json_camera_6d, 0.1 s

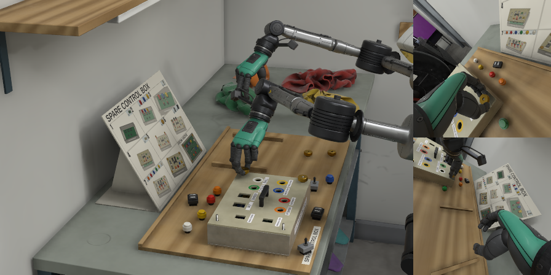R 143 -127 2154, 2 92 39, -77 26 -58, 37, tips 15 21 124, 23 72 125, 6 73 125, -10 40 66, -21 39 60. L 101 83 1884, 3 92 38, 62 -32 72, 18, tips 15 -29 124, 24 -61 125, 6 -63 125, -10 -42 56, -22 -42 51. Base. Camera 898, -2 -92 -38
{"right": {"position": [0.143, -0.127, 2.154], "rotation": [0.634, 0.290, -0.717, -0.773, 0.261, -0.578], "gripper": 0.037, "thumb": [0.015, 0.021, 0.124], "index": [0.023, 0.072, 0.125], "middle": [0.006, 0.073, 0.125], "ring": [-0.010, 0.040, 0.066], "little": [-0.021, 0.039, 0.060]}, "left": {"position": [0.101, 0.083, 1.884], "rotation": [-0.786, -0.213, 0.580, 0.617, -0.320, 0.719], "gripper": 0.018, "thumb": [0.015, -0.029, 0.124], "index": [0.024, -0.061, 0.125], "middle": [0.006, -0.063, 0.125], "ring": [-0.010, -0.042, 0.056], "little": [-0.022, -0.042, 0.051]}, "base": [0.000, 0.000, 0.000]}

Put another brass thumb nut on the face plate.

{"right": {"position": [0.144, -0.128, 2.154], "rotation": [0.633, 0.289, -0.718, -0.774, 0.259, -0.577], "gripper": 0.037, "thumb": [0.015, 0.021, 0.124], "index": [0.023, 0.073, 0.125], "middle": [0.006, 0.073, 0.125], "ring": [-0.010, 0.040, 0.066], "little": [-0.021, 0.039, 0.059]}, "left": {"position": [0.101, 0.083, 1.885], "rotation": [-0.786, -0.214, 0.580, 0.618, -0.320, 0.718], "gripper": 0.019, "thumb": [0.015, -0.028, 0.124], "index": [0.024, -0.062, 0.126], "middle": [0.006, -0.065, 0.125], "ring": [-0.010, -0.042, 0.056], "little": [-0.021, -0.042, 0.051]}, "base": [0.000, 0.000, 0.000]}
